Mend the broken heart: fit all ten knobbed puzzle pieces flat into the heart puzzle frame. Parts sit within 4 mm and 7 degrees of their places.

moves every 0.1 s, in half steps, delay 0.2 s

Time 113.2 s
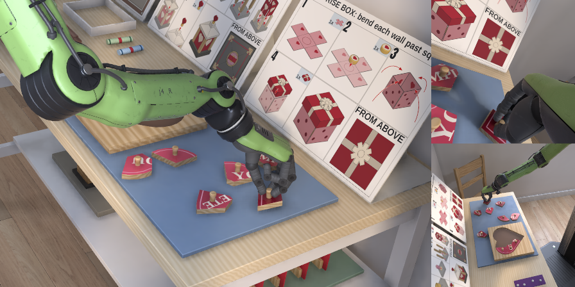C532 R534686512512599492599489512004t515537624i524555625m507558626r490541561e452615466

Rt500501500i500499500m500499500
R499500502500498500500t500499500i500501500m500501500
R499502502502506501500t500498500i500502500m500502500
R500502500503510502500t500497500i500504500m500504500
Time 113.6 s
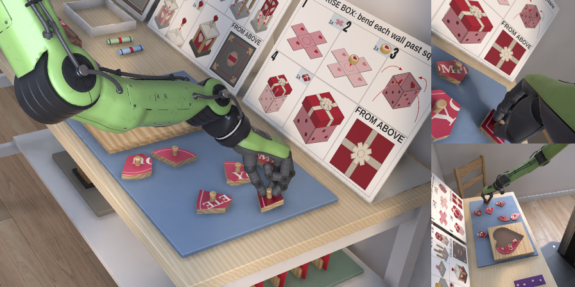C532 R534686512516598491596486525005t515537625i524556626m507558626r490541561e451614464

R500500500505524506500t500496500i500504500m500504500
R503500500510540510500i500504500m500502500r500500501
R504500501514554512500r500499503
R503500500512562514500r500499504
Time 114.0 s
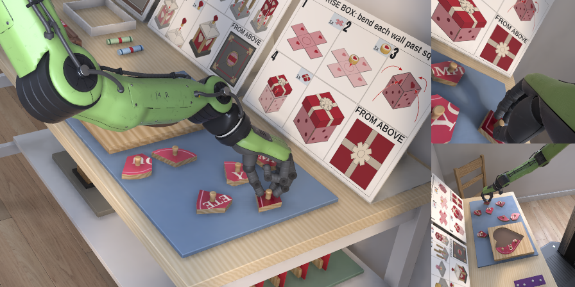C532 R534686512511599493599490508014t515533625i524560626m507563626r490541561e452615467

R502498501511558513500
R503498500509548509500r500500502
R501500498505528503500
hold
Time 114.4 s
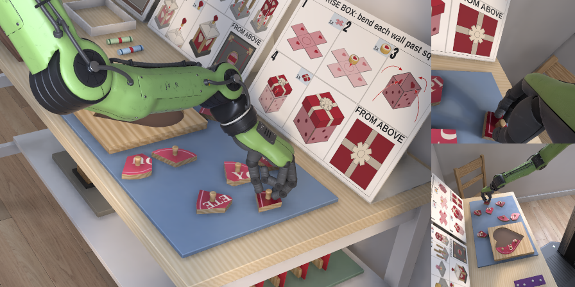C532 R534686512501600499595499468015t515532625i524562626m507562626r490540565e455616475

hold
hold
R501498498498492499500
R500498497497486498500t500505500i500495500m500495500
